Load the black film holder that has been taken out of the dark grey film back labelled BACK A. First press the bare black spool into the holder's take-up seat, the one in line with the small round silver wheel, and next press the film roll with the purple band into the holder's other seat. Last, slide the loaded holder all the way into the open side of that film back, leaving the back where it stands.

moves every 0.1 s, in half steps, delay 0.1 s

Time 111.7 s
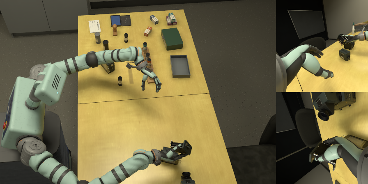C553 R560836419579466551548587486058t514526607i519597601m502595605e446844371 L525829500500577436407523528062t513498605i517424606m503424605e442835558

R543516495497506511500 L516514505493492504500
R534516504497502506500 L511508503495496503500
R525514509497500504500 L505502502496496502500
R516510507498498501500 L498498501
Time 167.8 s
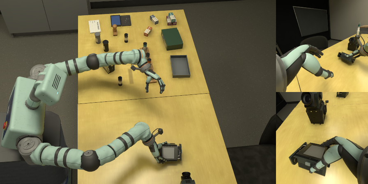C553 R543870431568567530494546412079t512495605i519583606m502590606e455820396 L529833501501574432404521521062t513498605i517424606m503424605e443838556

R498496496507500501500
R497498495512500500500
R498498492517500502500
R497498490522500502500
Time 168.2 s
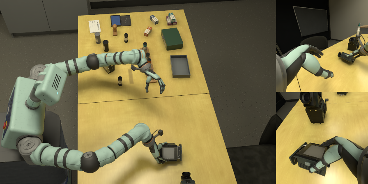C553 R543870430568564535494552415079t512495605i519583606m503590606e454821392 L529833501501574432404521521062t513498605i517424606m503424605e443837556

R496498489522500499500t501515502m503483500
R499498489522500499500
R497498490523498501500i496490501m503482500
R497498490523498501500
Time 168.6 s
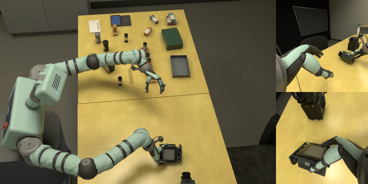C553 R543870428569557545494566425077t513496605i519583606m503589606e452823385 L529833501501574432404521521062t513498605i517424606m503424605e443838556

R498496492521500500500
R496496493519500501500
R496498493516498500500
R496498493513498499500
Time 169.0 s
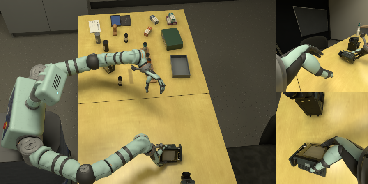C553 R543870427568551553494576435077t512495605i518582606m503588606e451825382 L529833501501574432404521521062t513498605i517424606m503424605e443837556

R495498496512500500500
R496496497510500501500
R496496497507500501500
R497496499506500499500
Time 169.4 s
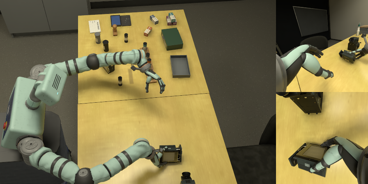C553 R543871426568546557494581442077t512495605i518582606m503588606e450827379 L529833501501574432404521521062t513498605i517424606m503424605e443837556

R496496500504500500500
hold
hold
hold
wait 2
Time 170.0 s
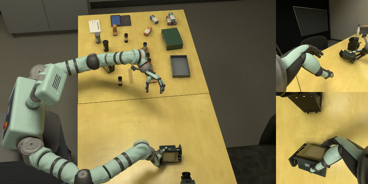C553 R543871425568544558494583445077t512495605i518582606m503588606e449828378 L529833501501574432404521521062t513498605i517424606m503424605e443837556

R497494504
R496494505
hold
hold
R497496499t500512502i498494501m502487500
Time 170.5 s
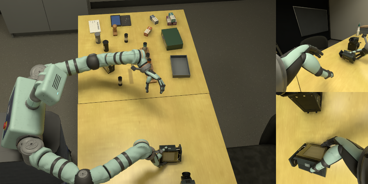C553 R543871426568544558494583444077t512495605i518582606m503588606e449828378 L529833501501574432404521521062t513498605i517424606m503424605e443837556

R497496499503500501500t500504501i499498501m501496501
R496498500504500500500t500499500i500501500m500501500
R497498499504500500500i500501500m500501499
R496498497t501498500i499501500m500501499
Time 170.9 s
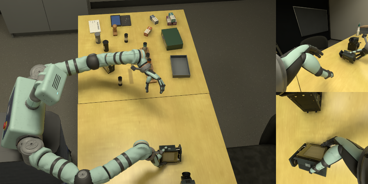C553 R543871426568543559494584446081t512493604i519583606m502590606e449828378 L529833501501574432404521521062t513498605i517424606m503424605e443837556

R496498497
R498498496
R497498495i500502499m501500499
R498496492
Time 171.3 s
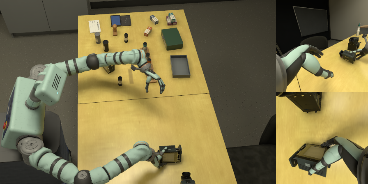C553 R543871425568543560494584447081t512491604i518583606m502591605e449829377 L529833501501574432404521521062t513498605i517424606m503424605e443838556

R497496490t500502501i500502500
R496496489
R497496490
R495496491
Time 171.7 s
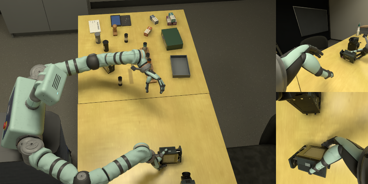C553 R543871422568543560493585447081t513492604i518584606m503591604e448829376 L529833500501574432404521521062t513498605i517424606m503424605e443838556

R497496490
R496496489t500499500
R496496489
R498496488
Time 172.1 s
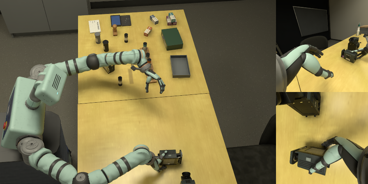C553 R543871420568543560494584447081t513493604i518585605m503591604e447829375 L529833501501574432404521521062t513498605i517424606m503424605e443838556

R498496488t500498500i500501500m500500501
R496496489i500502499m500499501
R495496491
Ri500501500m500498501
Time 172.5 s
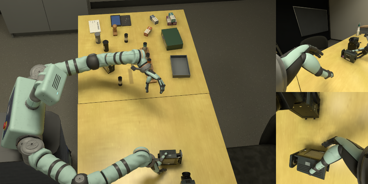C553 R542871417568543560494585447081t513490603i518585606m503590605e446829373 L529833501501574432404521521062t513498605i517424606m503424605e443838556

Ri500503499
Rm500499500
Ri500502499
hold
hold
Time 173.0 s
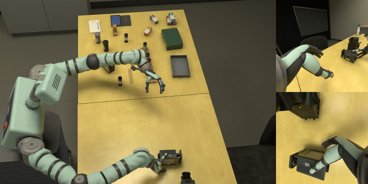C553 R542871417568543560494584447081t513491603i518588605m503589605e446829373 L529833501501574432404521521062t513498605i517424606m503424605e443838556

R497482504495492498500t500498500i500502500m500501500
R499468510487484498500t500493497i500507497m500507497
R497454515479474495500t500487494i500512493m500512493
R496446518471464493500t500484491i500516489m500513491
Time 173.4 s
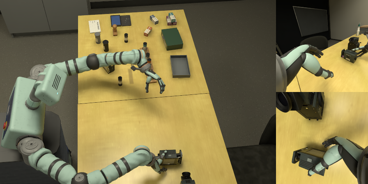C553 R542865419561547563502579439081t513485601i518594602m503595602e447826375 L529833501501574432404521521062t513498605i517424606m503424605e443838556

R498452517467460493500t499484488i500515488m500512491
R498466513467458493500t499490492i500511492m500511492
R499474510467456493500t500496495
R498476508465456494500t501498497
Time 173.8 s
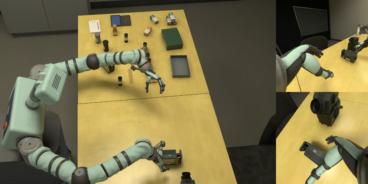C553 R542859422545559567525564427081t512470591i518609591m503608593e448822378 L529833501501574432404521521062t513498605i517424606m503424605e443838556

R496478509466458491500
R496478509466458491500
R497478511467458493500
R497480511465458494500
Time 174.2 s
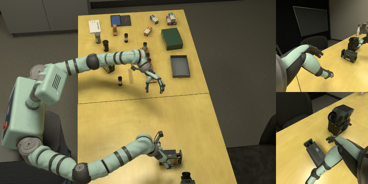C553 R541855423527575561552541426081t513469589i518610590m503610591e449819381 L529833501501574432404521521062t513498605i517424606m503424605e443838556

R500486509464456492500
R505492509466456491500
R510500506467458493500
R515506506467458493500
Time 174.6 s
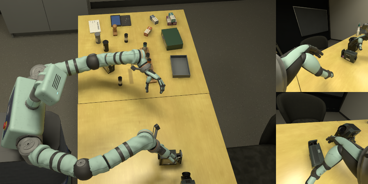C553 R542854424513588545577520440081t513469589i518610590m503610591e450816385 L529833501501574432404521521062t513498605i517424606m503424605e443838556

R517512506466456491500
R516512505466458491500
R515510506464458492500
R513510507465458494500
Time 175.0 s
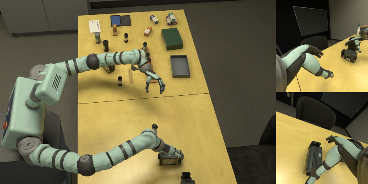C553 R547858425506598520595501470081t513469589i518610590m503610591e453818391 L529833501501574432404521521062t513498605i517424606m503424605e443838556

R512514505467458493500
R509516504470462491500
R503514505478472494500
R497510504485482497500
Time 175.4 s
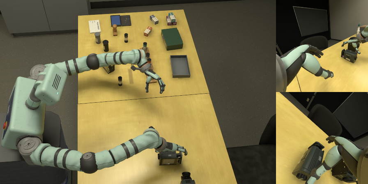C553 R550861425508600500600492498081t513469589i518610590m503610591e455820394 L529833501501574432404521521062t513498605i517424606m503424605e443838556

R496504502493490499500
hold
hold
R496498500500502500500
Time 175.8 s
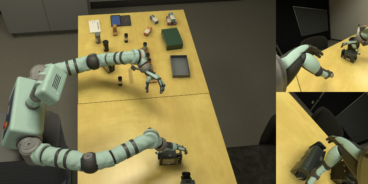C553 R550862425508600497600492503081t513469589i518610590m503610591e455821394 L529833501501574432404521521062t513498605i517424606m503424605e443837556

R496500500499504503500
R494502501499506507500
R494504501500506509500
R493506504500506509500
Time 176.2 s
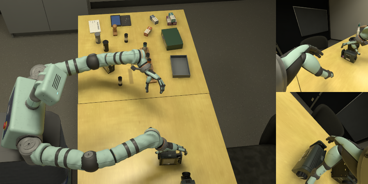C553 R549864425504600497600496500081t513469589i518610590m503610591e455821396 L529833501501574432404521521062t513498605i517424606m503424605e443838556

R492506502499504507500
R492506502500502504500
R491508500501502502500
R493506499501502502500
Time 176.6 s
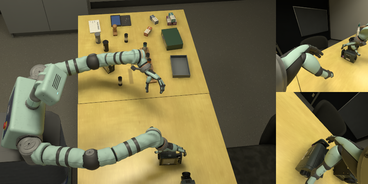C553 R548866426499600497600501497081t513469589i518610590m503610591e456822398 L529833501501574432404521521062t513498605i517424606m503424605e443838556

R495502498
R496500500
hold
hold
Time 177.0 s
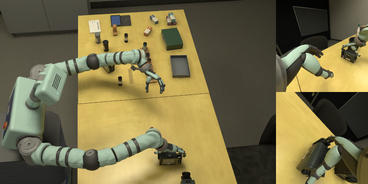C553 R548867426498600497600502496081t513469589i518610590m503610591e456822398 L529833501501574432404521521062t513498605i517424606m503424605e443838556

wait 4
R495496498
hold
hold
hold
R494496501499500498500t500505505i500492506m500495505
R491494500498498496500t500510509i500487510m500489509
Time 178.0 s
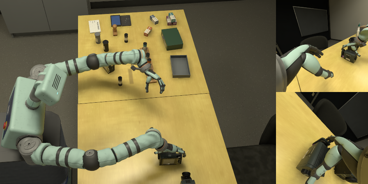C553 R548867426498600497600502496081t513469589i518610590m503610591e456822397 L529833501501574432404521521062t513498605i517424606m503424605e443838556

R490492499500496496500t500511509i500486510m500488509
R489492497502494495500t500509506i500500499m500487508
R489492497500494496500m500487506
R492492498500496496500t500504502m500493502
